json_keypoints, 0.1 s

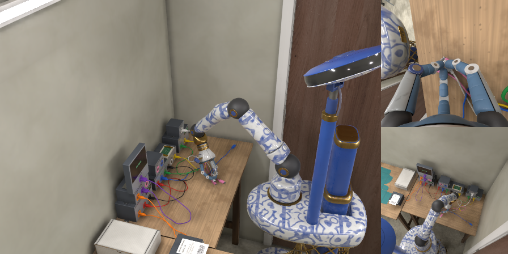R 416 -94 876, -39 42 -82, 56 -60 -58, 6, tips 0 -9 144, 9 5 145, -12 5 145. Base. Camera 140 1453 2189, 20 -82 -54, -98 -21 -4
{"arm": {"points": [462.7, -145.1, 974.5, 408.9, -86.5, 883.7, 423.3, -101.9, 869.0], "thumb": [0.0, -9.1, 144.5], "index": [9.4, 4.7, 145.1], "middle": [-12.1, 4.5, 145.2]}, "base": [0.0, 0.0, 0.000]}

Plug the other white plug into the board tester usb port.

{"arm": {"points": [465.7, -141.5, 971.5, 409.9, -87.6, 879.4, 421.7, -98.9, 867.8], "thumb": [0.0, -9.0, 144.5], "index": [6.5, 3.4, 143.1], "middle": [-7.5, 4.4, 143.3]}, "base": [0.2, -0.1, 0.000]}
